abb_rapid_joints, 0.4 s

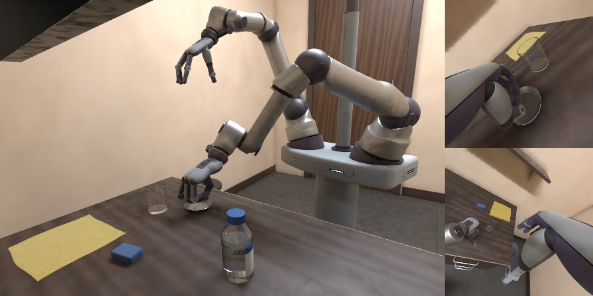R joints -20 7 99 -38 48 33, 507 -242 395, 0 0 -100, 100 0 0, 106, tips 16 -12 136, 28 115 137, 5 116 138, -18 116 134. L joints -24 67 93 -114 39 130, 650 -59 17, 13 2 -99, -99 -10 -13, 0, tips 18 -41 113, 24 -61 114, 5 -36 99, -11 -30 88. Camera 952 565 352, -53 -81 -23, -83 56 -5
T_ROB_R: MoveAbsJ [-19.8,7.4,99.0,-38.2,48.2,32.6], vmax, fine, tool0;
T_ROB_R: g_MoveTo 105.6;
T_ROB_R: Set_thumb [16.4,-12.1,135.7];
T_ROB_R: Set_index [28.4,114.7,137.3];
T_ROB_R: Set_middle [5.5,115.7,137.9];
T_ROB_R: Set_ring [-17.6,115.8,133.9];
T_ROB_L: MoveAbsJ [-24.0,67.5,92.7,-114.5,38.9,129.5], vmax, fine, tool0;
T_ROB_L: g_MoveTo 0.0;
T_ROB_L: Set_thumb [17.6,-41.0,112.8];
T_ROB_L: Set_index [24.0,-61.3,113.7];
T_ROB_L: Set_middle [5.5,-36.4,98.5];
T_ROB_L: Set_ring [-10.9,-30.4,88.0];

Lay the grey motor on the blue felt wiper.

T_ROB_L: MoveAbsJ [-23.6,68.1,92.7,-115.4,38.5,130.7], vmax, fine, tool0;
T_ROB_L: Set_thumb [17.6,-41.1,112.7];
T_ROB_L: Set_index [23.8,-61.4,113.8];
T_ROB_L: Set_middle [5.5,-36.5,98.7];
T_ROB_L: Set_ring [-10.9,-30.4,88.3];
